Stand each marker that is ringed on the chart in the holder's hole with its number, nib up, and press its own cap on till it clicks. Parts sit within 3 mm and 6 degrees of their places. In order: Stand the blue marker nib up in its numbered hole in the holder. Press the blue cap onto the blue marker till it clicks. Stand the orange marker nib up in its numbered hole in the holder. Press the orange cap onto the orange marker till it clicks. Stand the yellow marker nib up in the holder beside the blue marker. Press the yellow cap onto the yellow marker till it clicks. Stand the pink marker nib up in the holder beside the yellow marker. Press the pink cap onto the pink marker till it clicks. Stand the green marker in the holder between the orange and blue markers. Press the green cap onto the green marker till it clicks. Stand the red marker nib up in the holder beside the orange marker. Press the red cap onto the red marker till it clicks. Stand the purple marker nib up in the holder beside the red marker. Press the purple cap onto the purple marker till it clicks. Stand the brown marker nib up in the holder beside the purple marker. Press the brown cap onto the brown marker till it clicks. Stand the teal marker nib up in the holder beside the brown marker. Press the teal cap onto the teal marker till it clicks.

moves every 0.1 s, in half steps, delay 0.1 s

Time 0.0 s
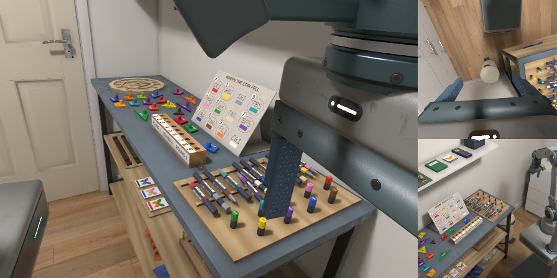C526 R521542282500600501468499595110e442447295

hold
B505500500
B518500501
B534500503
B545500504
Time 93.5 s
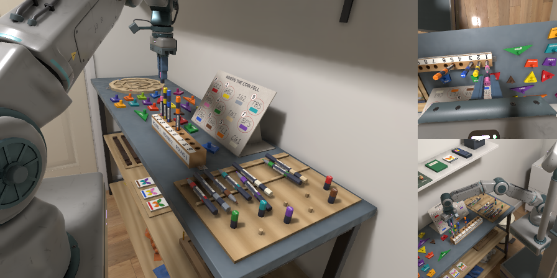C526 R462557474499600501449499586013e459490385

hold
R501510497
R501520497499500503500
R502524499
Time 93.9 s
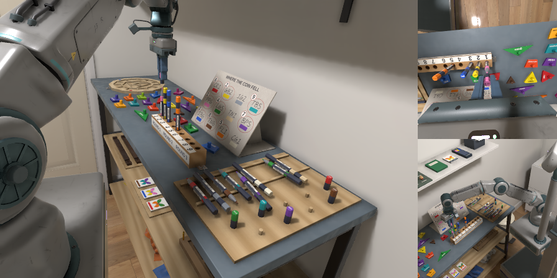C526 R462558473499600501449499586013e459490386

R500524500
R500526500
R498528501
R498528501
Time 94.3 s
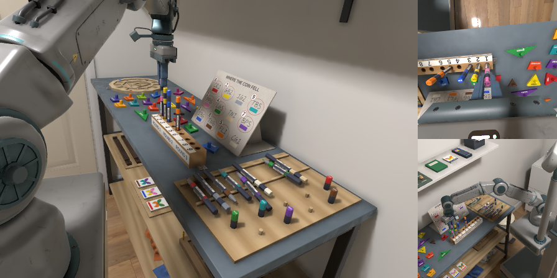C526 R462564473498600500449499586013e460492386

R499524498
R499518498
R502514499
hold
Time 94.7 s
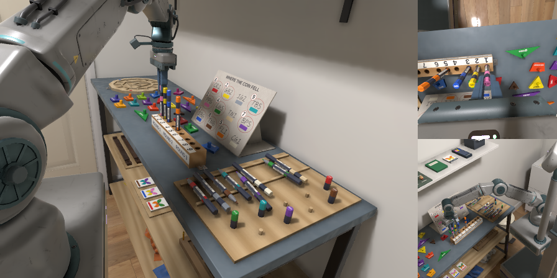C526 R462568473498600501449499586013e460492387

R500510500
R500498500
R498484501
R498482501
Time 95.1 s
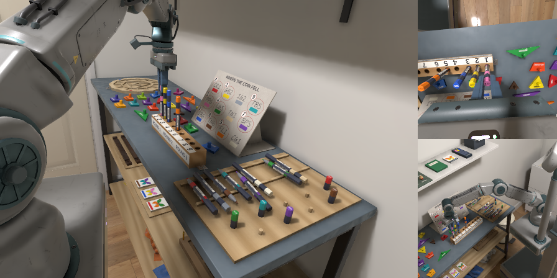C526 R462567474498600500449499586013e460492387

R501490497
hold
hold
hold
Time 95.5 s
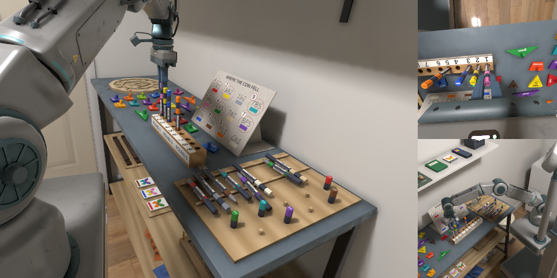C526 R463566473498600500449499586013e460492386

R500506500
R500514500
R499512498
R499506498500500500510
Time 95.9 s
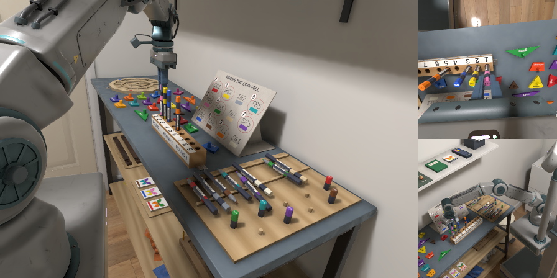C526 R462568473498600500449499586013e460492387

R500500500500500500508
R500500500
hold
R499498498
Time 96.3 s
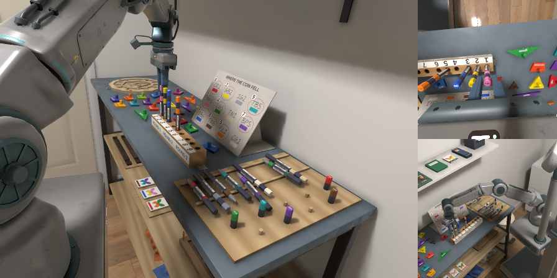C526 R462568473498600500449499586021e460492387

R500488500
R500476500
R502460499
R502452499
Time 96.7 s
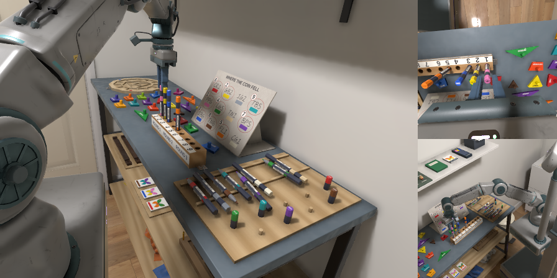C526 R463563473498600500449499586021e460491386

R499466498
hold
R500500500
hold
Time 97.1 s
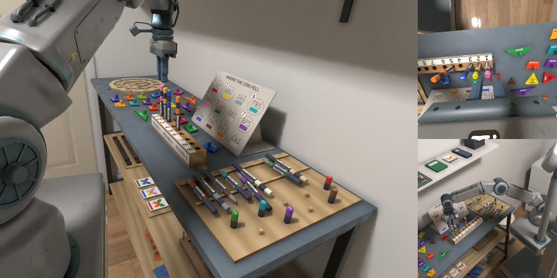C526 R462559473498600500449499586021e459490386

R503498497500500500497
R516494486500496500500
R535490473499490503500
R552490456498480505500
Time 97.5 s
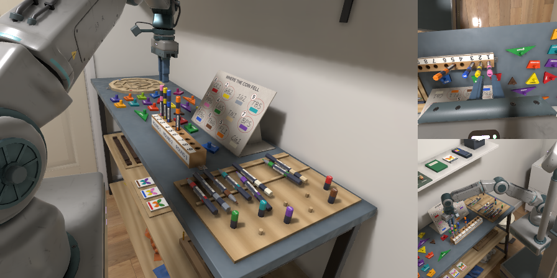C526 R466558471497600500446499584018e462487383

R562492447496470506500e551468463
R564498440494466506500
R565504439492466507500
R563510438492466507500
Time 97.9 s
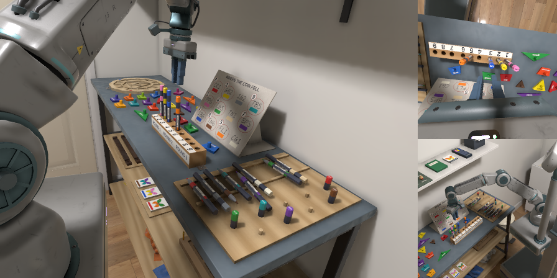C526 R480557458493600495428499569018e472481375

R563514438491464505500
R561518438491464505500
R559522439491466505500
R558528437491466503500
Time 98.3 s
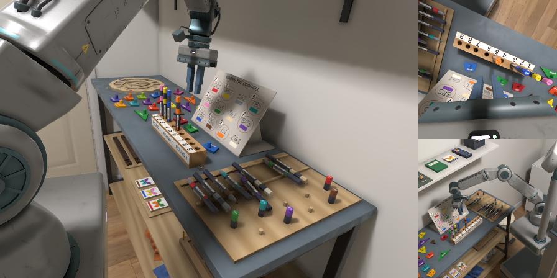C526 R493561445491599487412498548018e481479369

R558530437491464503500
R559530439491464503500
R559532439491466503500
R561532438492466501500
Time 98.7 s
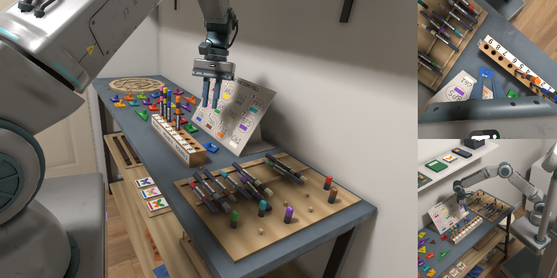C526 R506568432493598479403498523018e488479364

R562530440492464501500
R562528442489464500500
R566530445489466500500
R568530446491466499500
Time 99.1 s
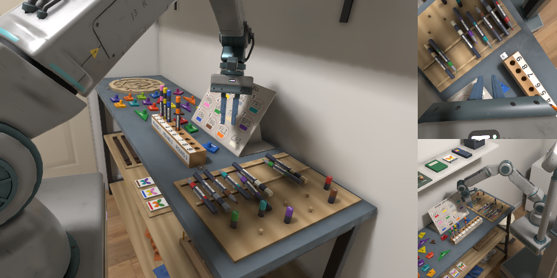C526 R519575419500596472400499497018e493480361

R571526448491466499500
R573522453490466497500
R577522460490464497500e530516488
R582522467490464495500e532522489
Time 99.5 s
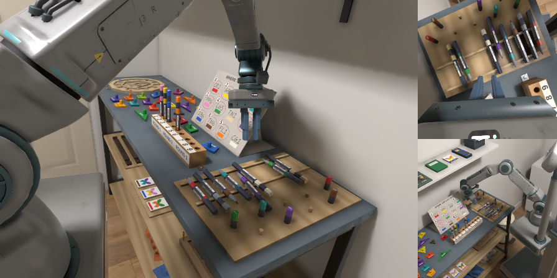C526 R535580409509594467404499471018e499482358

R581524472492466494500e528524495
R567530479494472496500
R548536485495478498500
R529532492497486497500
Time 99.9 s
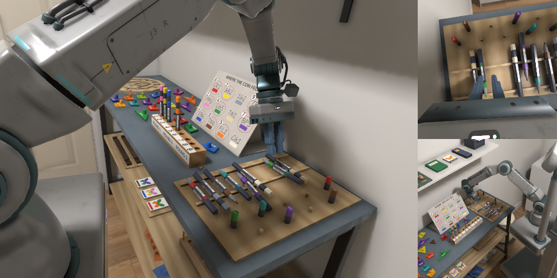C526 R550587404519592465413499451018e505488357

R512524498
R502514499499498498500
R500506500
hold
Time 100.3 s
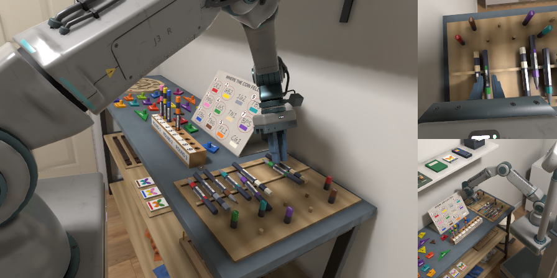C526 R552590404521591465414500448018e505489358

hold
hold
R500508500
R499516498499502503500
R499520498
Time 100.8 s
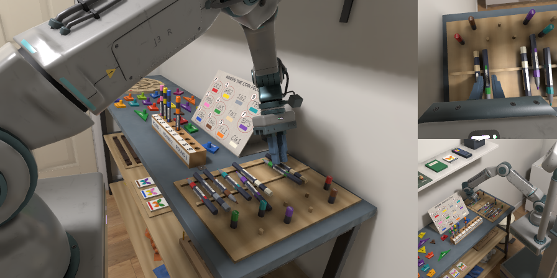C526 R551592404520591465414499449018e506491358

R500518500
R497512499
R497506499
R497502497
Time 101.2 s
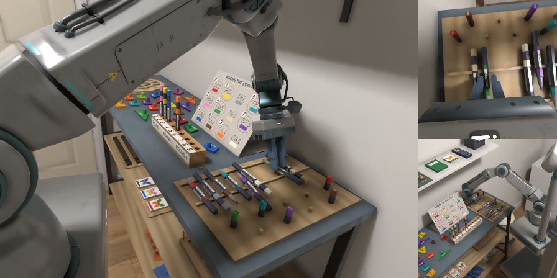C526 R551595404519591464414498449018e506492359

R494500496
R494500496
hold
R503500501
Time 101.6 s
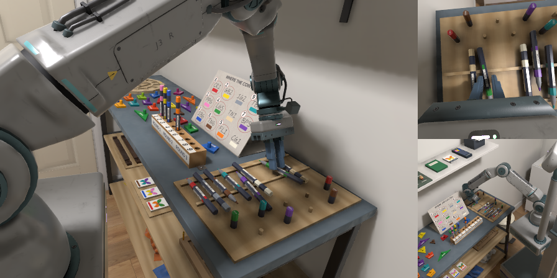C526 R550595403520591464414499449018e506491359

R505500502
R505506502
R502512499
R500512500
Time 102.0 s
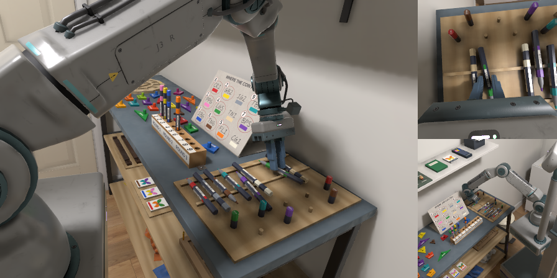C526 R551596403519591464414498449018e507493359

R500510500
hold
hold
R499500498500500500482
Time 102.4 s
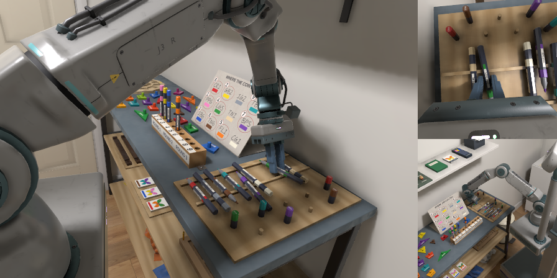C526 R551598403520591464414499449018e507493360

hold
R500500500
hold
hold
hold
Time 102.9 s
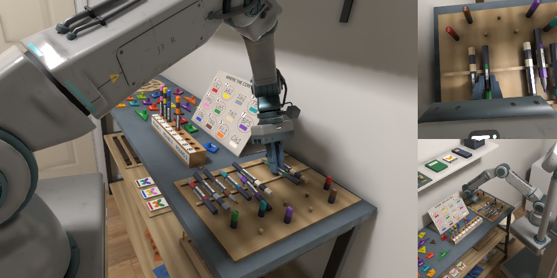C526 R551598403519591464414498449012e507493360

R500476500
R494452500500502500500
R460442501504514501500
R424448506508526504500
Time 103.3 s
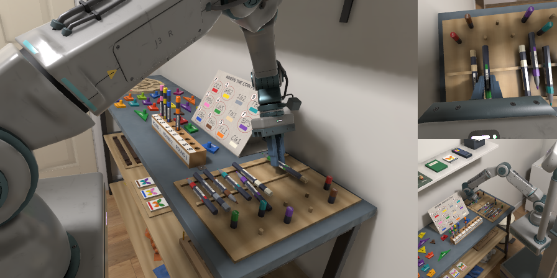C526 R548590404518592465412499453012e504488358

R403456513510532505500
R400464516513536506500
R403470519515536505500
R409472524515536505500
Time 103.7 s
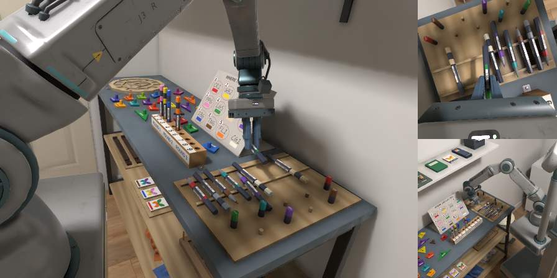C526 R527581407507595470403499476012e496477355

R416476527517536505500
R423478529520534503500
R428478531522532501500
R433478532522532501500
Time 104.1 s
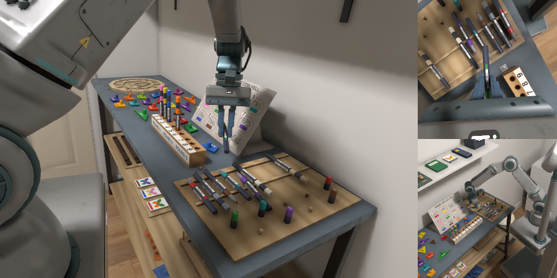C526 R510576413499599483400499502012e489470352

R438480530523532498500
R444480528525530498500
R447480529524530496500
R449482531523530494500
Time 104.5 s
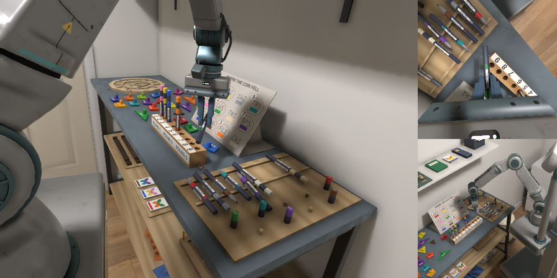C526 R497572420499600500403499525012e481463349

R453484529525528493500
R455482529525528491500
R459482527524528490500
R459484527523528488500
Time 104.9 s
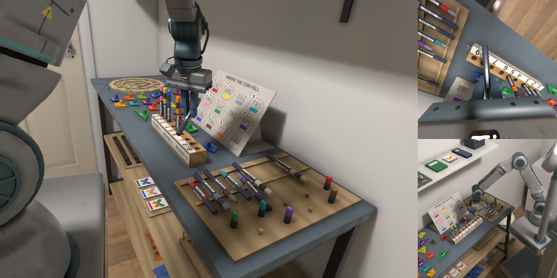C526 R487568426508598517411499545012e471457346

R462484524523528486500
R464484523523528486500
R464486525522528484500
R466486523521526482500
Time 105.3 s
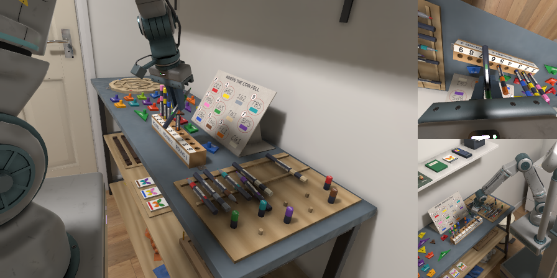C526 R480565431523593530422499563012e456454347

R467486522521526482500
R469486521521528480500
R469488521518528479500
R468488524518528479500
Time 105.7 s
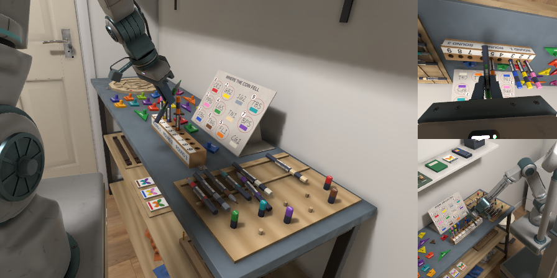C526 R473563436543583536436500577012e441455350

R472490523517528477500
R474494524517528475500
R480500526515528476500
R487506528514526474500
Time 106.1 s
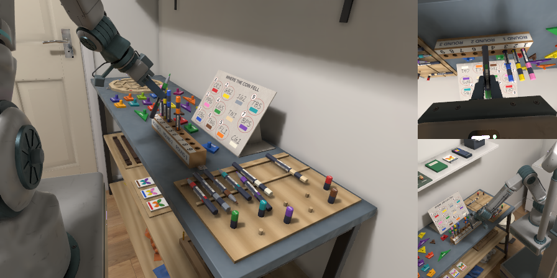C526 R467562441564569534454500589012e428460357

R501512527512526475500
R514514527510526473500
R525516523510526473500e470562559
R528514520508526474500
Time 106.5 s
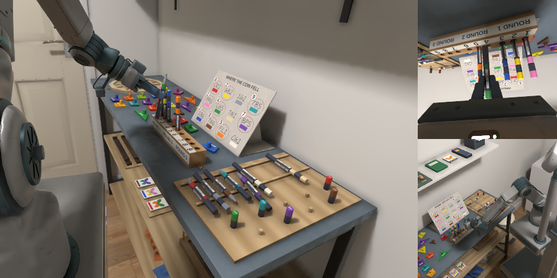C526 R469565447582552524472500596012e419472369

R529514515507522476500
R525512512503518480500
R523510511502512487500
R520510510502506493500
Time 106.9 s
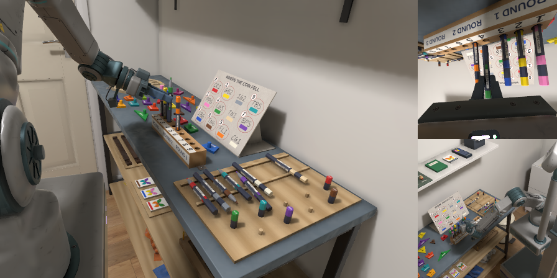C526 R475567450591539513486500599012e416484378

R512506504
R505502502
hold
hold
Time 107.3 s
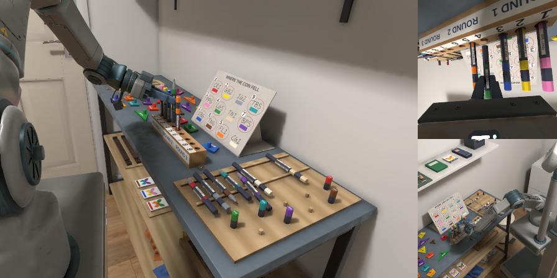C526 R477568451592538513486500599012e416485379

hold
R499508498499500498500
R501514497
R502514499497500499500
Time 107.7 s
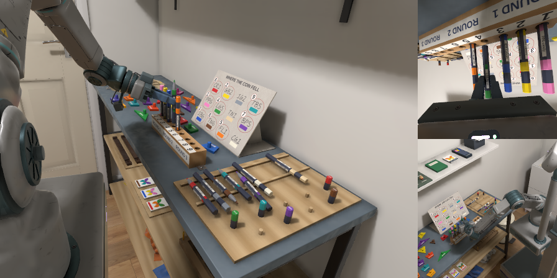C526 R477570450592537513486500599012e415486380

R500512500
R500512500
R500514500
R500520500
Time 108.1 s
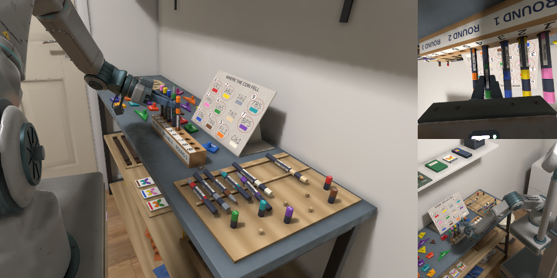C526 R477573451592537512486501599012e415488381

R500528500
R499532498
R499530498
R500524500
